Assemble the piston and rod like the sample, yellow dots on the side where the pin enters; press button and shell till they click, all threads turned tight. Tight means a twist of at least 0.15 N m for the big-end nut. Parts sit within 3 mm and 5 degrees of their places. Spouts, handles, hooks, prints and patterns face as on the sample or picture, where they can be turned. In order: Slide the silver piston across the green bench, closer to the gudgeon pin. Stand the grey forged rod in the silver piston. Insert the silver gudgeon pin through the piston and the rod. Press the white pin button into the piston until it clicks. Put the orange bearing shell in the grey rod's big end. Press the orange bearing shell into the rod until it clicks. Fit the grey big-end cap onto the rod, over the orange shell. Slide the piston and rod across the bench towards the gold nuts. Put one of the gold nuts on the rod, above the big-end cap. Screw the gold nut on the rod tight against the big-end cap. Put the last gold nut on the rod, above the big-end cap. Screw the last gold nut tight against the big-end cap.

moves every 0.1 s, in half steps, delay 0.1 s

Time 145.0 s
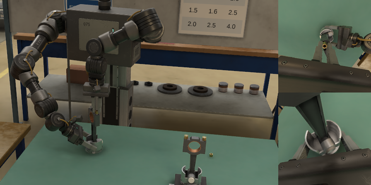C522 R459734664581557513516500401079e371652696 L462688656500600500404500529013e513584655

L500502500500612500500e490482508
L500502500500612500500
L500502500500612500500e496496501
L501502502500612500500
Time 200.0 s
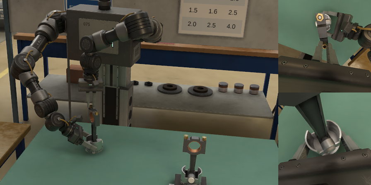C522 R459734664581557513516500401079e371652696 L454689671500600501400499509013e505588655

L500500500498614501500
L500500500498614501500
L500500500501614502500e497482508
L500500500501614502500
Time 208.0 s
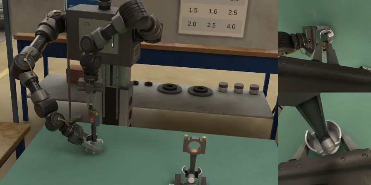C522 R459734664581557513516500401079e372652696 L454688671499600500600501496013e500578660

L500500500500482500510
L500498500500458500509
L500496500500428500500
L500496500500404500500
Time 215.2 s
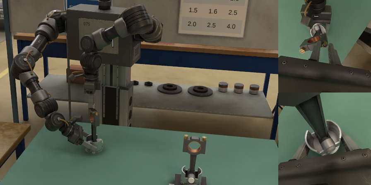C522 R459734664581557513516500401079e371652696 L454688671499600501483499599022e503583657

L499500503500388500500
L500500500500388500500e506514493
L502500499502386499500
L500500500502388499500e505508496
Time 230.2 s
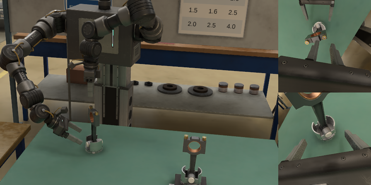C522 R443723661581557513515500401106e358642697 L454674671499600501504499600031e507573660

hold
hold
hold
hold
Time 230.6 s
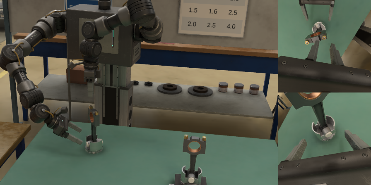C522 R443723661581557513515500401106e358642697 L454674671499600501504499600031e507573660

done
